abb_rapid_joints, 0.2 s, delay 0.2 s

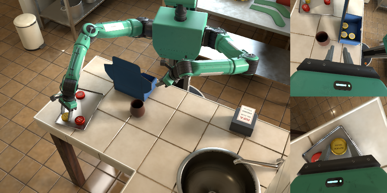R joints -65 141 45 59 107 -60 43, 796 -496 29, 31 -18 -93, -48 -87 1, 56. L joints 111 30 -90 87 -45 72 -46, 582 2 225, -14 -63 -77, -97 23 -1, 30. Torso joints 543. Base. Camera 1676 276 1404, -62 -20 -75, -28 96 -2
T_ROB_R: MoveAbsJ [-65.5,140.5,44.8,59.2,106.6,-60.4,42.9], vmax, fine, tool0;
T_ROB_R: g_MoveTo 56.0;
T_ROB_L: MoveAbsJ [110.7,30.1,-89.7,87.3,-44.7,72.0,-46.1], vmax, fine, tool0;
T_ROB_L: g_MoveTo 29.9;
Set_torso [542.6];
Set_base [0.0,0.0,0.0];

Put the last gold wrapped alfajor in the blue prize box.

T_ROB_R: MoveAbsJ [-63.1,140.3,45.0,59.6,107.0,-62.7,42.4], vmax, fine, tool0;
T_ROB_R: g_MoveTo 47.3;
T_ROB_L: MoveAbsJ [110.8,30.2,-89.7,87.4,-44.7,71.9,-46.1], vmax, fine, tool0;
Set_base [0.1,0.1,0.0];
